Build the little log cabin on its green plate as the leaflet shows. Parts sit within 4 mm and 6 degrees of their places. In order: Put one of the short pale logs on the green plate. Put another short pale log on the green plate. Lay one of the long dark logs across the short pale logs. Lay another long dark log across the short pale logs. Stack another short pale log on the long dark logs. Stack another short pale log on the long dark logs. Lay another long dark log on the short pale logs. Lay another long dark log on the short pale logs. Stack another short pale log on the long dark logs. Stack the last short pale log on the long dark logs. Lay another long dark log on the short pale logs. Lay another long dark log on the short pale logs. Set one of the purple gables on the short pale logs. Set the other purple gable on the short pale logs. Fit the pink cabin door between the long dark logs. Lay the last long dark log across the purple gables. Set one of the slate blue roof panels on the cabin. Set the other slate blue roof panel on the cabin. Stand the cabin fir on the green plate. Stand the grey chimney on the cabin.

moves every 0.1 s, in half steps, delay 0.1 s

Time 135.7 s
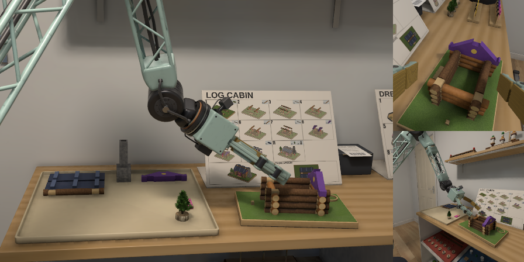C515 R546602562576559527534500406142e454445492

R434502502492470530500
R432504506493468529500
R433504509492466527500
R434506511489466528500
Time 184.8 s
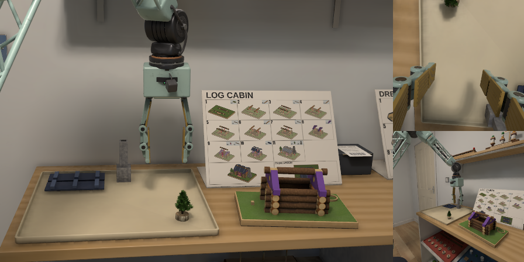C515 R475600577501600505401501489071e437439491

R389510521503496505460
R391510520502496504471
R389512519502496504500
R389512519
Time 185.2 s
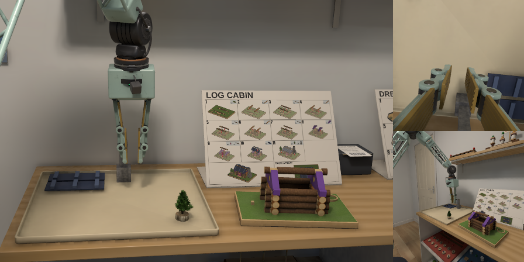C515 R452602581500600506401501486020e426438493

R391514520504496504500
R391520520
R393528520502496504500
R402536519
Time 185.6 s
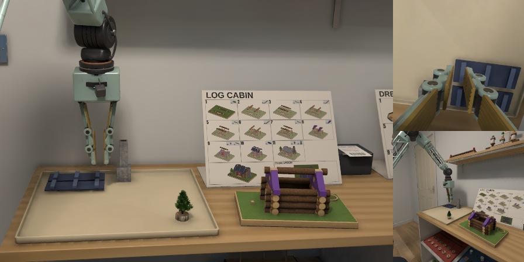C515 R429605585500600508401502484020e415439496

R433538512
R465534506
R487526502
R496516502
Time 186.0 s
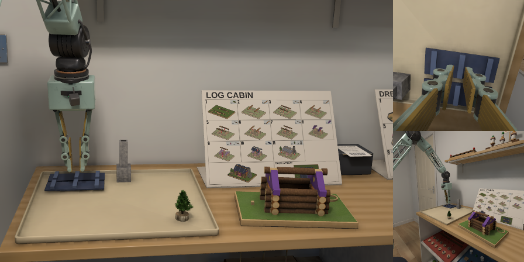C515 R417613587500600508401501483020e410442501

hold
hold
R500500500501500501500
hold
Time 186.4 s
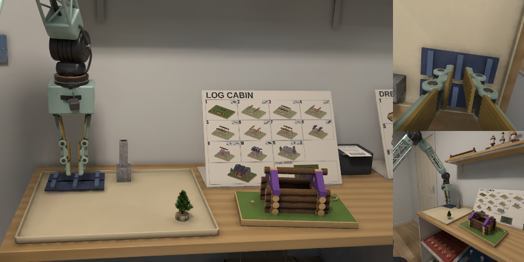C515 R416614588498600508401500483020e411442502

hold
R501516501
R501532501
R500542500
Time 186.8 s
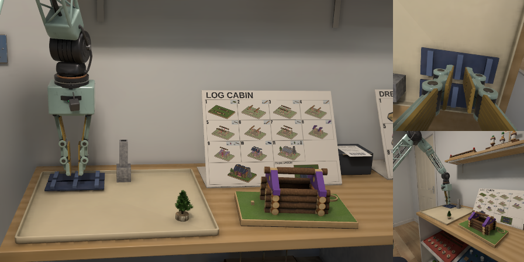C515 R416616587498600509401500483020e411443503

R499534499
R500520500
hold
hold
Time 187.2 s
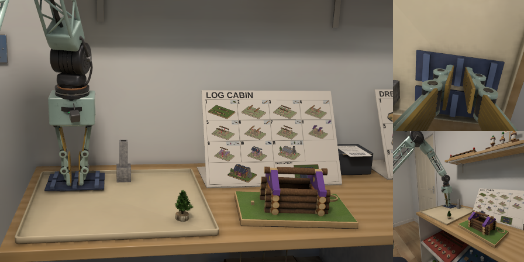C515 R416622588498600509401500483020e411446507

R500500500500500500487
hold
hold
hold
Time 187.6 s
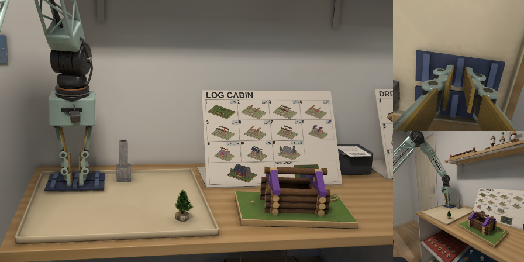C515 R416622588498600509401500483012e411446507

hold
hold
R499500499500500500495
hold
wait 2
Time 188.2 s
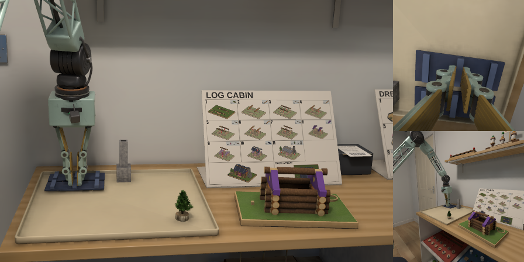C515 R416622587498600509401500483011e411446506

R501482501
R506462500
R530444497
R558440498
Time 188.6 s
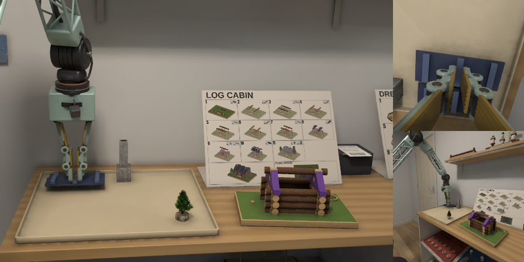C515 R418616587499600509401500483011e412442502

R586448497
R602462497
R609476496
R610480497
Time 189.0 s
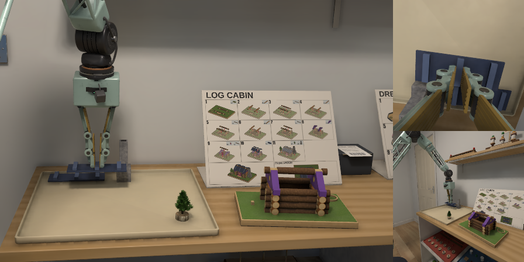C515 R438607587497600509401498483011e422440497

R612482495496502496500
R612484495491502495500
R612488495485504492500
R612488495483504492500
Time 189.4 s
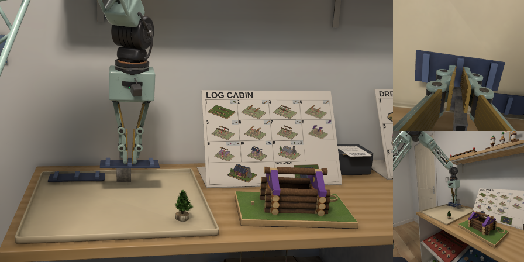C515 R461603585497600504401498484011e433442497

R612488495481506494500
R613490494481504494500
R613490494481504494500
R612492495480504493500
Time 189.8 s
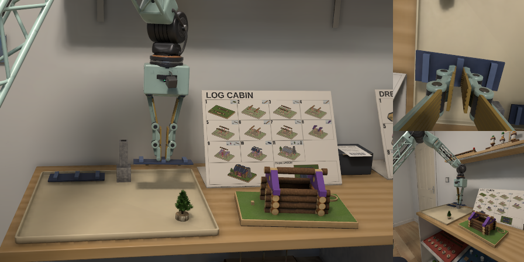C515 R484600584499600491401498488011e445450503

R612492495480504493500
R612494495480504493500
R613494494481504494500
R612494495480504495500
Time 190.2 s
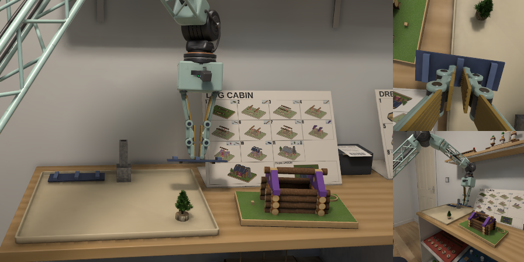C515 R508598583500598478400498491011e457461510

R613494494480504495500
R612496495478504494500
R613496494480504493500
R612496495481504494500
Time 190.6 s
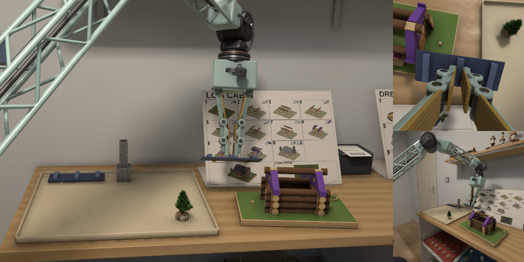C515 R531596582500594465400498495011e471476518

R611498493480504495500
R611500493480504495500
R610504491483502495500
R604504489486500495500
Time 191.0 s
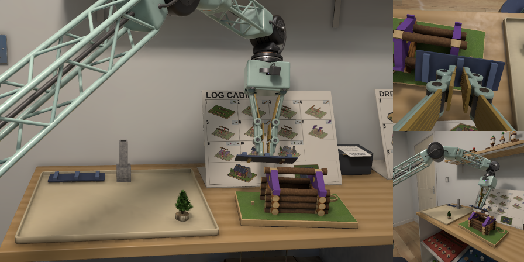C515 R554595580499589454400498498011e486498525

R576510487490500496500
R542516489
R519514493
R511508497
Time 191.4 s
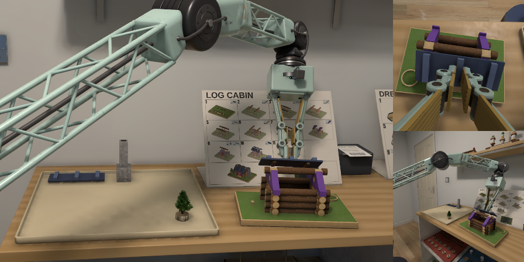C515 R565597578499587451400499499011e494510527

R506504500
R503502500
hold
hold
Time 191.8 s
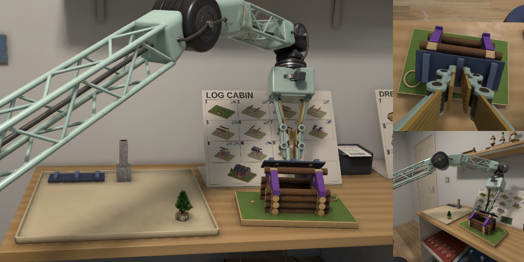C515 R566598577500587450400500498011e494510527

hold
R500508497
R498514493
R500516492
R500510492
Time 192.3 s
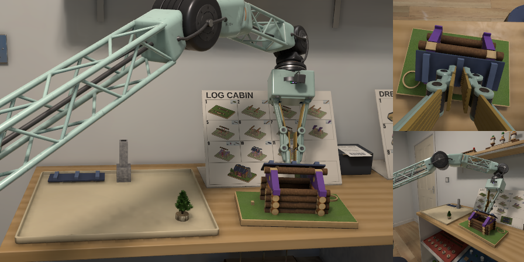C515 R566600576500587450400500498011e494509526

R501506496
R501502499
R500500500
hold
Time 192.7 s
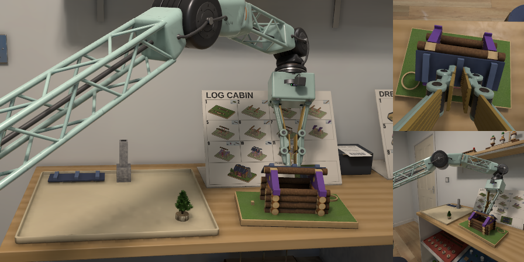C515 R566601576500587450400500498011e494509526

R500500500500500500510
hold
hold
hold
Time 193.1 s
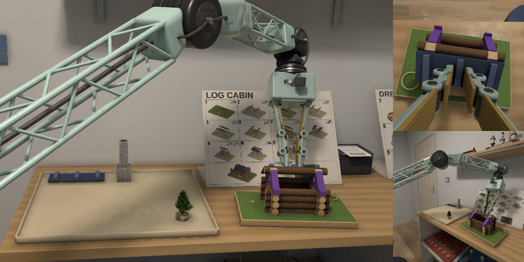C515 R566601575500587450400500498021e494509526

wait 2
R499484510
R491470516
R457468512497496503500
R419480500495494503500
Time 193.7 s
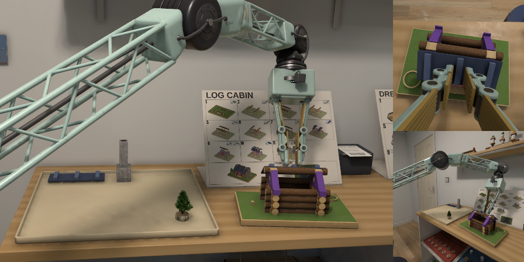C515 R565597578500587451400499498021e492507526

R394488496497494500500
R385494496503494497500
R382498499508496497500
R384502503514498496500
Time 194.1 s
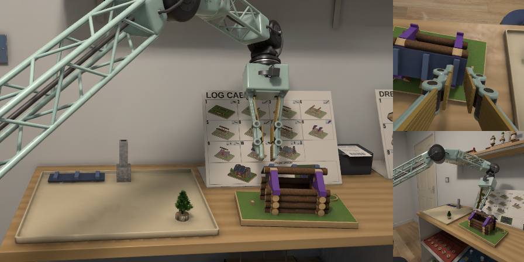C515 R543596577504586450400500493021e476487524

R386502508518500495500
R386502508520500496500
R385502512523500499500
R386504513524502500500
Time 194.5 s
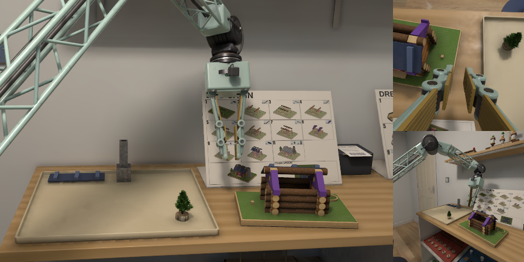C515 R519597578509591460401506492021e459468517

R385504515527502500500
R385506517526502501500
R386504519527504503500
R388506523527504506500
